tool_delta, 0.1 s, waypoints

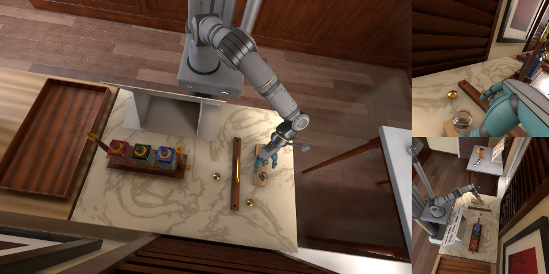R 283 707 173, 15 85 -51, -96 0 -29, 44, tips 13 1 105, 12 77 105, 5 37 63. Base. Camera 802, 7 92 39, 100 -8 0

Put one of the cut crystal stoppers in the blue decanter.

R500501507499500501500t500500500i500499500m500500500 B501500500
